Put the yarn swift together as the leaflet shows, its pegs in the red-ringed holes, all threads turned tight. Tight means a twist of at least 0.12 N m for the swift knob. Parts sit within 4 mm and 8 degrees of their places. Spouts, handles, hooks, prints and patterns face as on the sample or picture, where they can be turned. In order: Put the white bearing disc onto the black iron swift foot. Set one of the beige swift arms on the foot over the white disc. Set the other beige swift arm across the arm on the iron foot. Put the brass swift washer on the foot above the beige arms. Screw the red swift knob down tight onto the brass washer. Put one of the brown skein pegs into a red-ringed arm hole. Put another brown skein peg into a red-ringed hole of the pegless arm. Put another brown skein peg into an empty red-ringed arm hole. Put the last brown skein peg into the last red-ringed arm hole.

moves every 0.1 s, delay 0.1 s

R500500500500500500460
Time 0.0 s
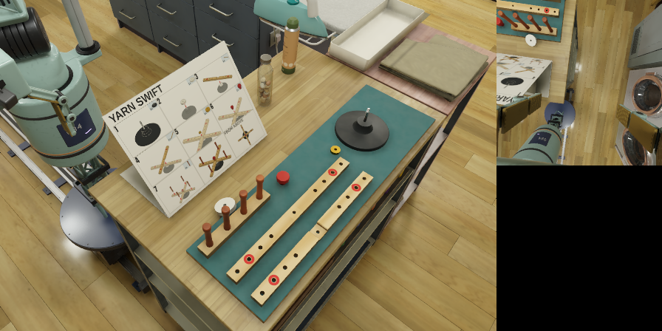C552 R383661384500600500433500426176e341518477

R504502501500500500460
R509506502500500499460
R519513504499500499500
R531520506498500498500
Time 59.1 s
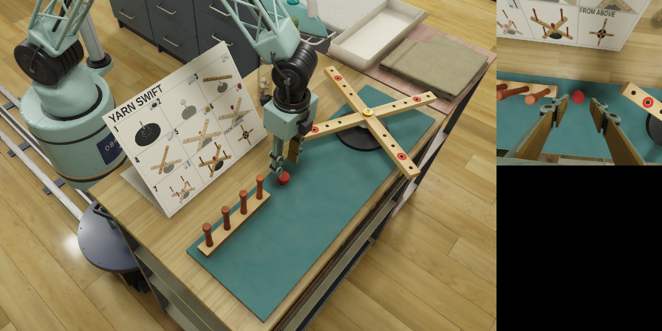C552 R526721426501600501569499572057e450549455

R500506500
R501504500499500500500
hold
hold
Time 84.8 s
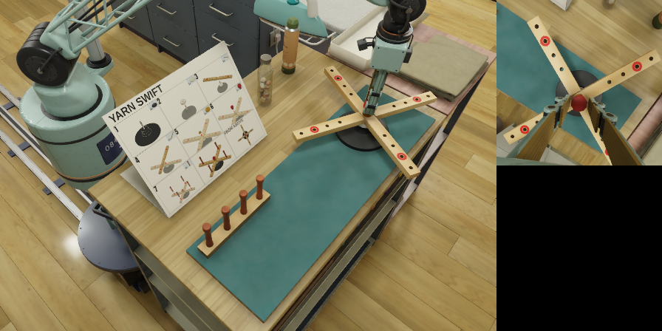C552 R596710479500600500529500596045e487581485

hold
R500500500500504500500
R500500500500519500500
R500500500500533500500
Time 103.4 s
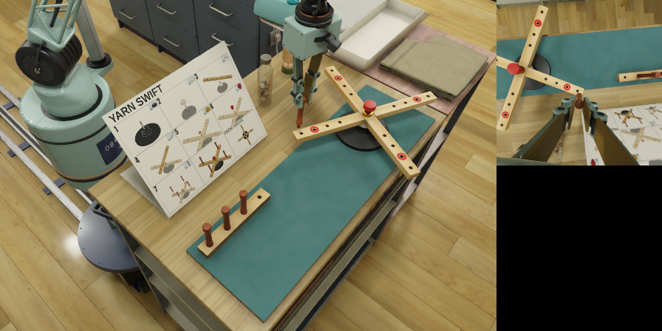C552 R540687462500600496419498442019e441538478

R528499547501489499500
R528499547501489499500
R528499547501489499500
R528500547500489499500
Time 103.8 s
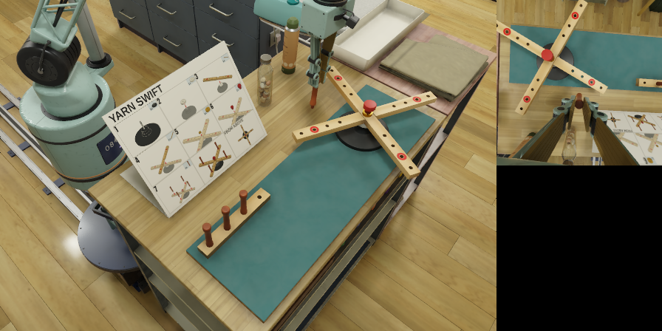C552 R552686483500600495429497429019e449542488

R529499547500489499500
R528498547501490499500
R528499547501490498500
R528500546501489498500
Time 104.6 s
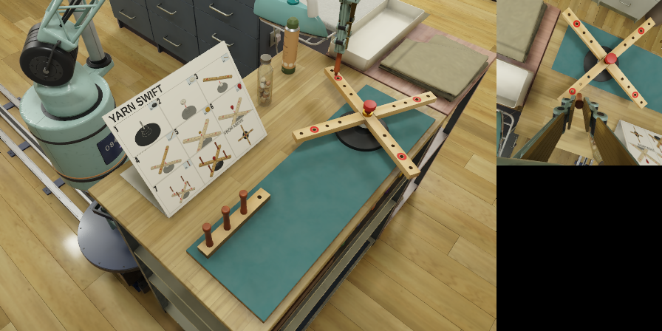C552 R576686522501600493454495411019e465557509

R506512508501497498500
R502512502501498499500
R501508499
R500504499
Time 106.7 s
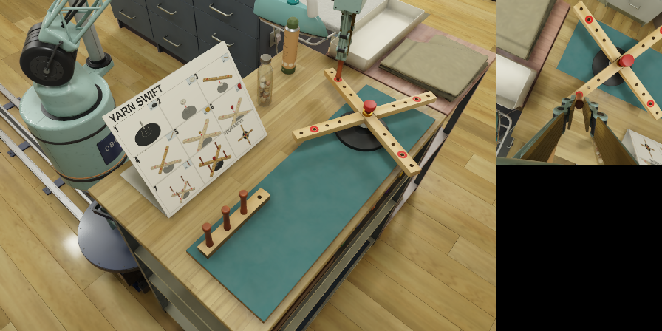C552 R579697526503600494458496409019e470562512

R499508500
R500508500
R500508500
R500508500
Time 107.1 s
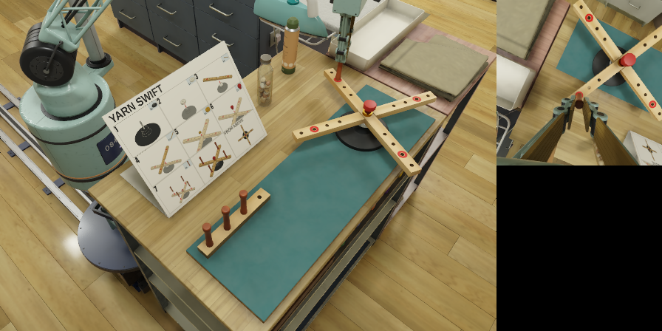C552 R578699526503600494458496409019e471563512

R500508500
R500508500
R500510500
R500511500
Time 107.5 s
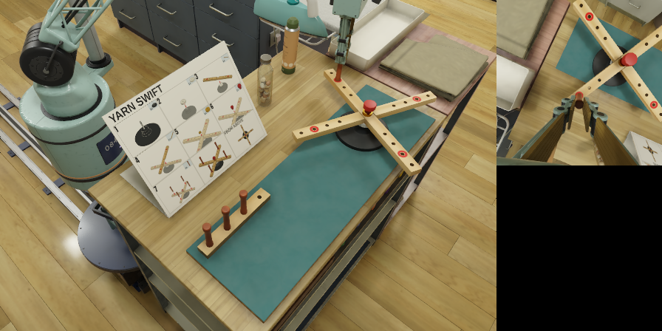C552 R578700526503600494458496409019e471564512

R500511500
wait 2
R500510499
R500512499
hold
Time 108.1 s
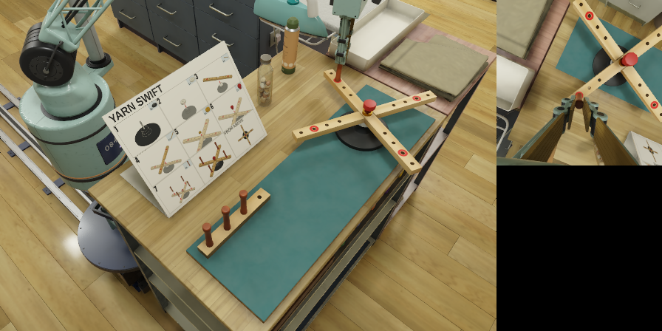C552 R578700526503600494458496409019e472564513

hold
hold
R501499496503500501500
R501489494505499502500
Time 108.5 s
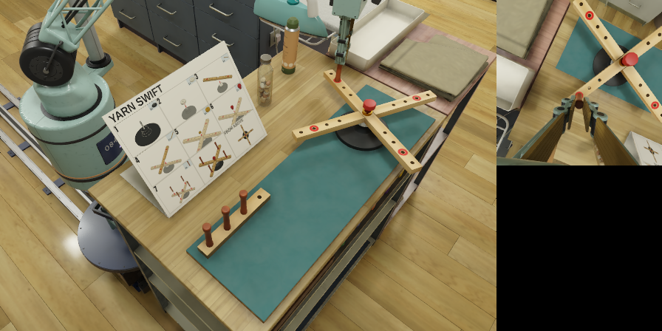C552 R578700526503600494458496409019e472564513

R497491493505497502500
R491496495502494500500
R483499492500489500500
R478499489499485500500
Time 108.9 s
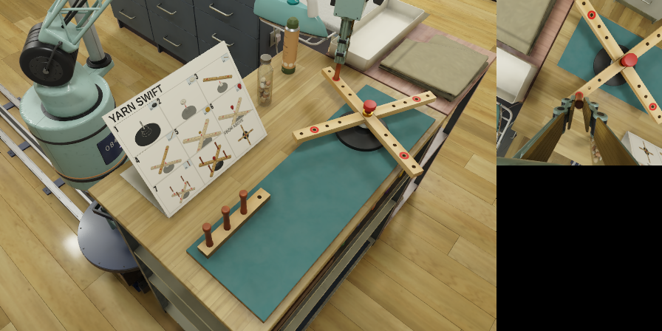C552 R576698523502600500465501406019e470562508

R476499485500484500500
R476499484500484501500
R480499484500485502500
R483500486499487502500
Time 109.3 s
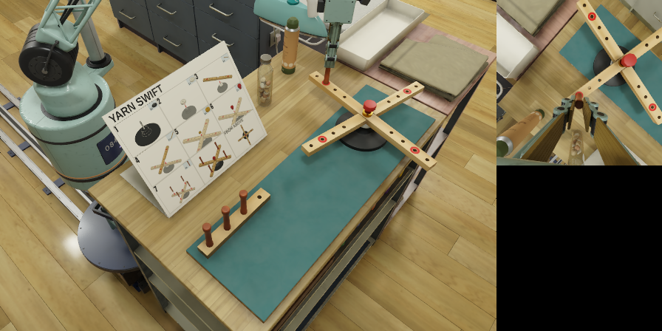C552 R566697516503600501489501401019e463554505

R488500488499490501500
R491499491499493501500
R495500495499495501500
R498501498
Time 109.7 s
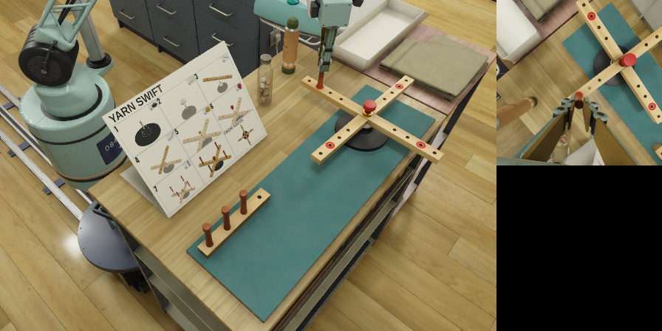C552 R561697512502600500503500400019e459551502

R499500499
hold
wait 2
R500500500500500500517
hold
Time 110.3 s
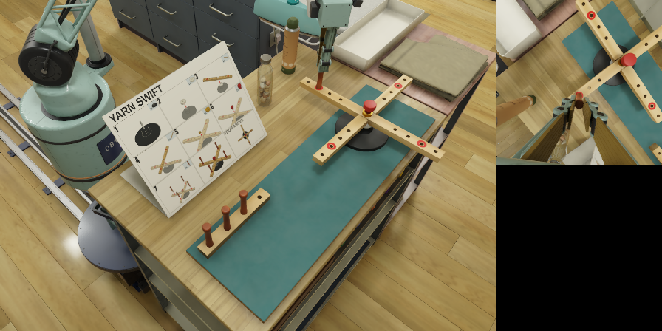C552 R560697511501600500504500400019e459551502

hold
hold
hold
hold
R500497500
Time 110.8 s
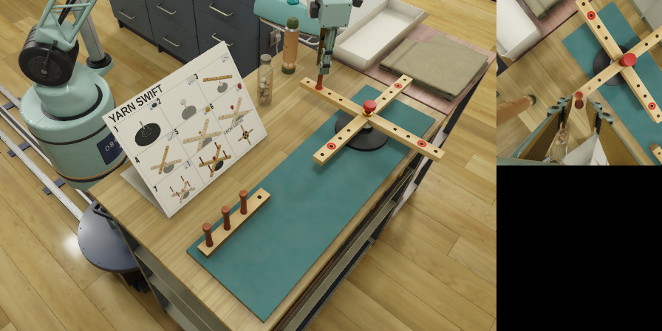C552 R560697511501600500504500400036e459551502

R500490500
R497482495500500500503
R492475486500501499500
R485478473500502498500
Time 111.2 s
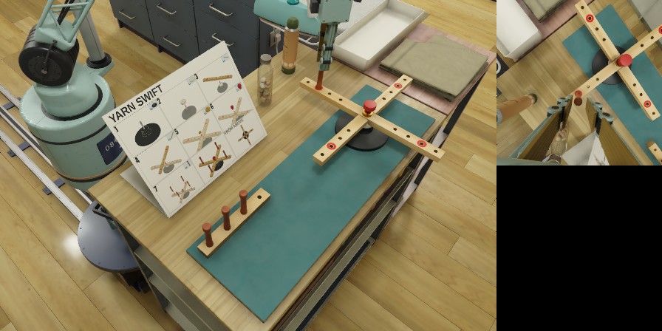C552 R560692510502600500504500400036e457549501

R478490460500503497500
R475501453500504497500
R473504451500504497500
R473503452499504497500
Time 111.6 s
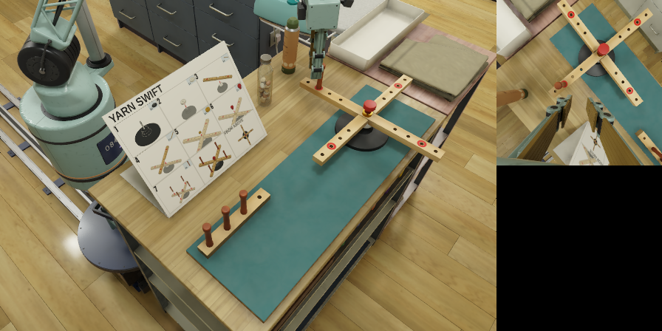C552 R550688492507600500499500400039e446540493

R473503453498504498500
R473503453498505498500
R473503452498505498500
R473503452498504497500
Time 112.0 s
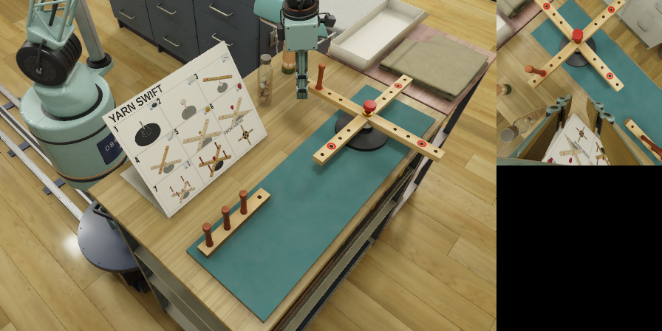C552 R538690471512599499493500400039e436534484

R474504452498504497500
R474503452498504498500
R474503452498504498500
R474503453498504498500
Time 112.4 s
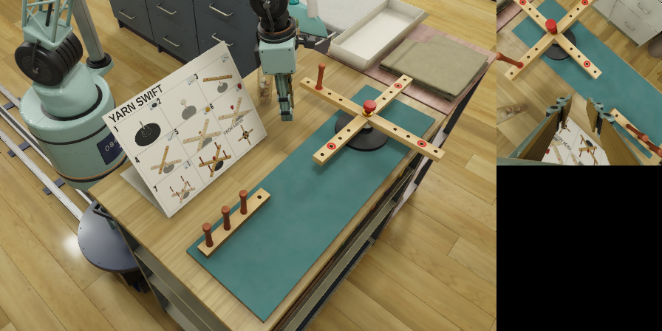C552 R526691450517598498487500401039e427530475

R473503452498504498500
R473504452498505498500
R473504452498505497500
R473503452498504497500
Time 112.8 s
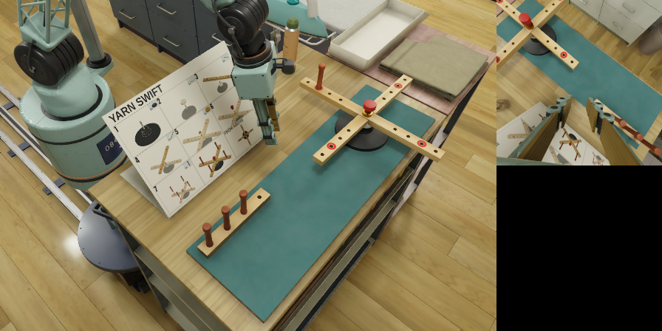C552 R514693429522597496480501402039e419528466

R473503452498504498500
R474504452498505498500
R474504452498505498500
R477506458498504498500
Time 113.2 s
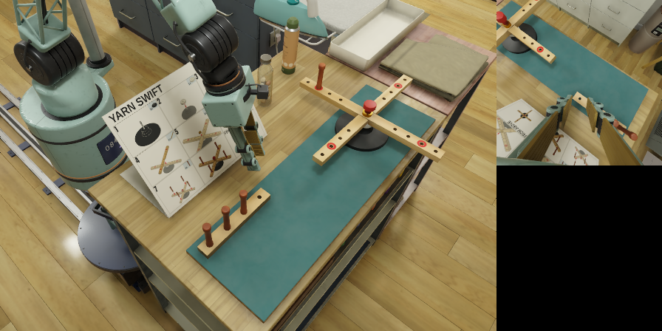C552 R502694409527596494475501403039e412526457

R482510468498503498500
R489512481
R495512491498502500500
R500510498
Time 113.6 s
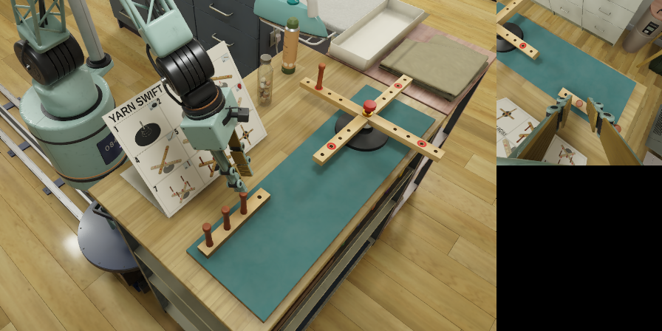C552 R495698396530595493471502404039e409527450

R501507500
R500503500
hold
hold
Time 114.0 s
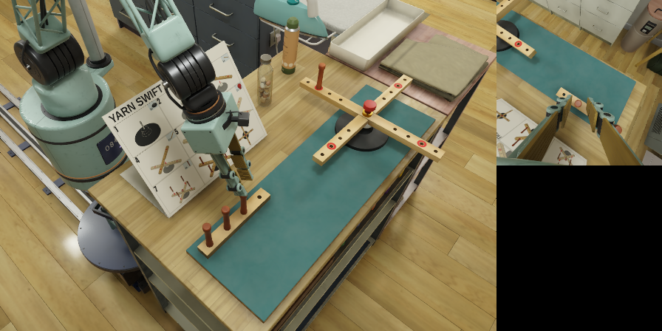C552 R495701396530595491470500405039e411528449

R500506500
R500512500
R501518500
R500521500
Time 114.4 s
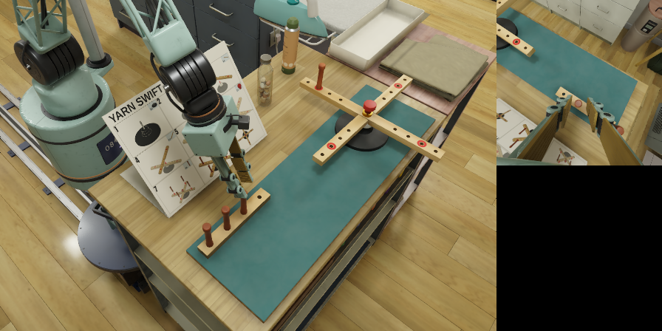C552 R496704396530595491470500405039e413529448

R500520500
R500516500
R500510500
R500505500
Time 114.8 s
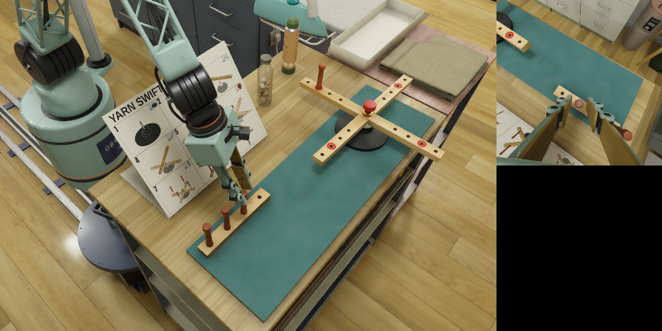C552 R496712396530595491470500405039e418533444

hold
hold
R500500500500500500473
hold
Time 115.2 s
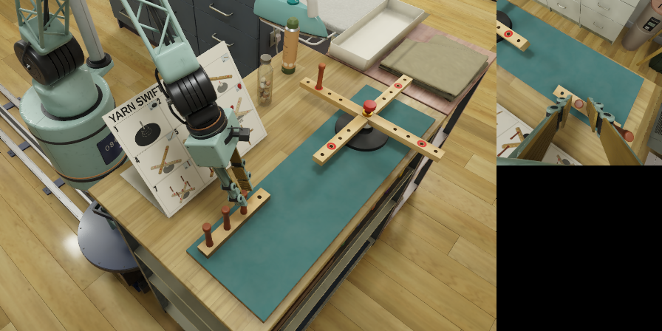C552 R496713396530595491470500405039e419534443

hold
hold
hold
hold
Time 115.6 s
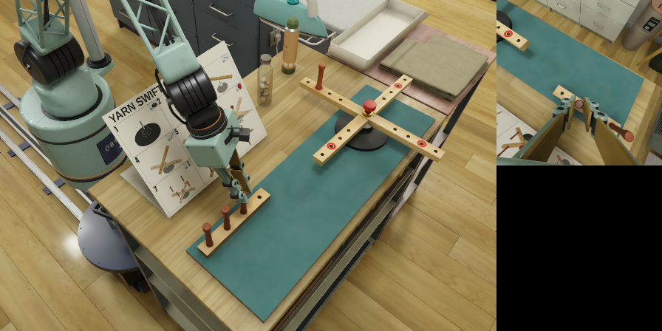C552 R496713396530595491470500405020e419534443

hold
R500500500500500500490
hold
hold
hold
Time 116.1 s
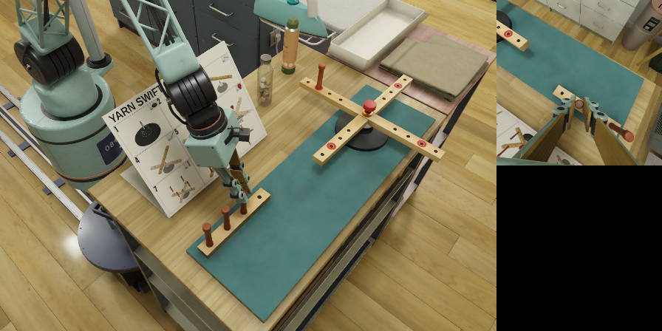C552 R496713396530595491470500405019e419534443

hold
R500493500
R501485501
R505474506
R514467512
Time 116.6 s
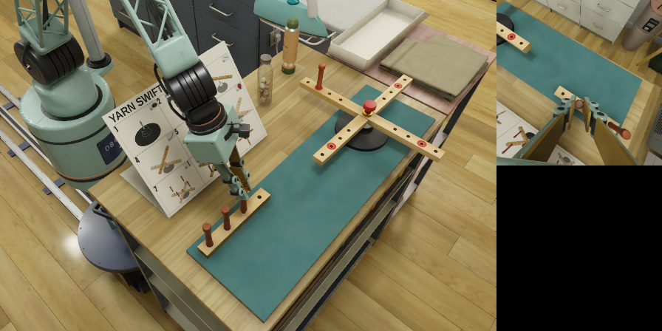C552 R496709397530595491470500405019e417532445

R525473523500498501500
R536483532
R542490536500498500500
R542489537500497499500
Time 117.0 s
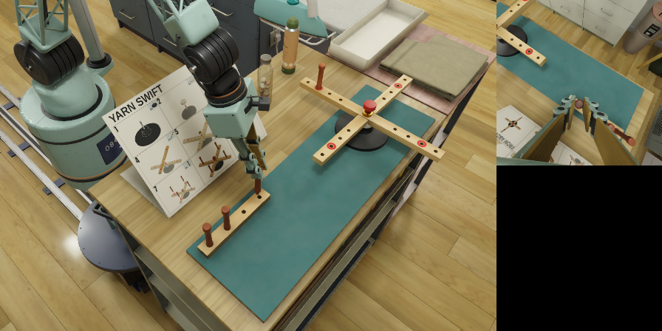C552 R508698407528595490472499404019e416529454

R541489537501497499500
R541490537501497499500
R541490536501497499500
R541489537501497498500
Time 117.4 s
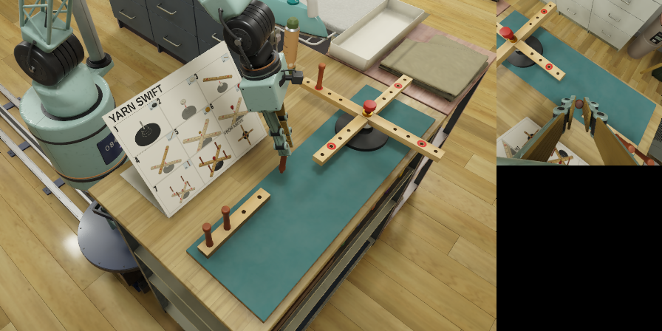C552 R526694423527596490475497403019e423530462

R541490537
R541490537501497499500
R541490537501497499500
R541490536501497499500
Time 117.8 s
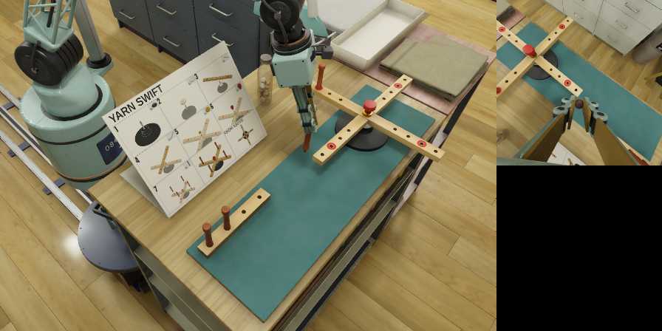C552 R544689439527596491479497402019e431533470

R541490536501497498500
R541490536
R541490536501498498500
R541490536500497499500
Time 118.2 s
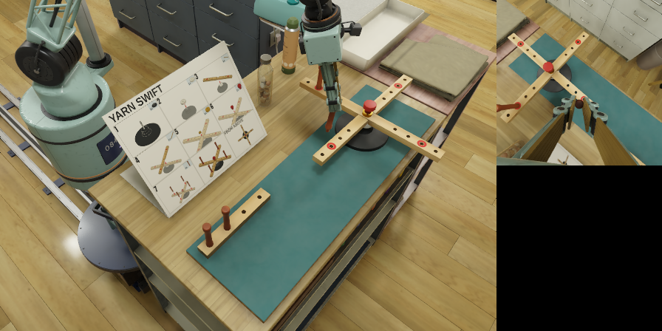C552 R562684454527596492481497402019e440537477

R541490536500497499500
R541490537501497498500
R541490536
R541490535501498498500
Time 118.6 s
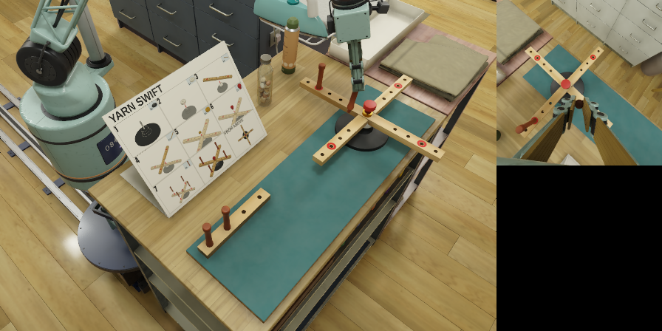C552 R580679470527596493485497401019e451544484

R540490536500497499500
R541490535500497498500
R541490536500498498500
R541491535500498498500
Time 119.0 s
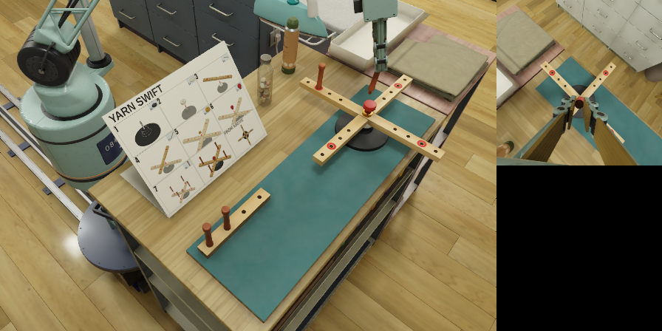C552 R597675486527596493488496401019e462553491

R541491536500497498500
R541491536501497498500
R542493536501497498500
R542499535
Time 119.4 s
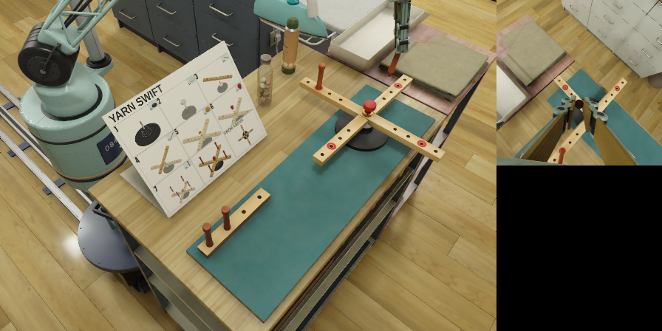C552 R615670502526596494492496400019e475566499

R537515531500498498500
R529530524500497498500
R518537514
R508535505
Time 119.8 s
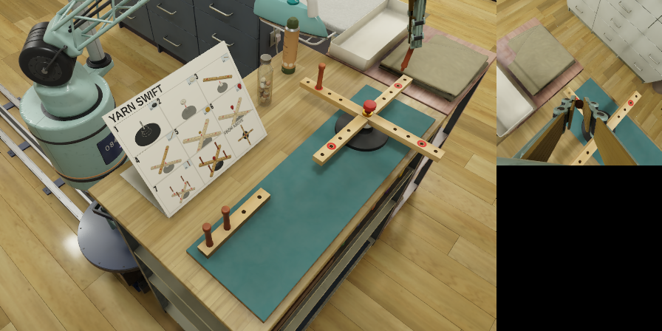C552 R629678514526596494495495400019e489585506

R501527500
R500520499
R499513498500499500500
R500509499
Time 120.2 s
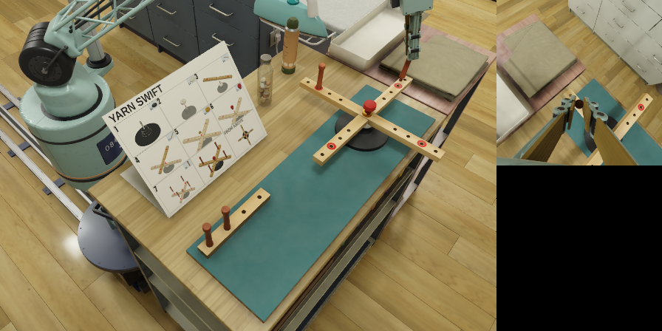C552 R630689515528596495496496400019e491588507

R500505499
R500503500
hold
hold
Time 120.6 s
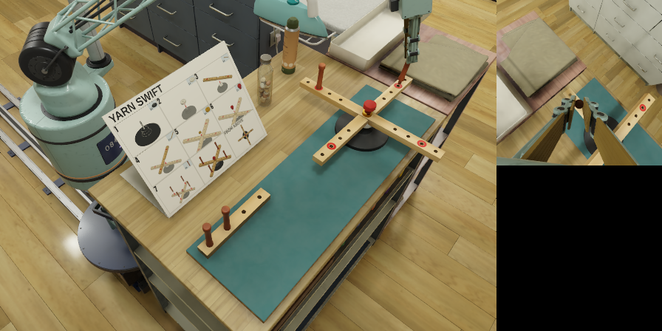C552 R630691515528596495496496400019e491588507

hold
hold
R500502500
R499503500
R499505500
